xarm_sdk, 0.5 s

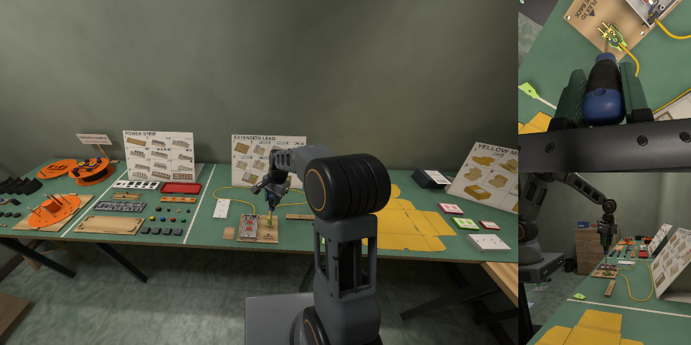R 480 80 200, -12 11 -99, 70 72 0, 31. Base. Camera 24 161 745, 75 -4 -66, -6 -100 0
arm.set_servo_cartesian([480.3, 80.4, 199.6, -179.7, -9.6, 135.7])
arm.set_gripper_position(283)
base.move(0.0, 0.0, 0.0)

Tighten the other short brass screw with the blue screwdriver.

arm.set_servo_cartesian([480.0, 82.0, 201.3, -179.9, -9.5, 195.8])
arm.set_gripper_position(198)
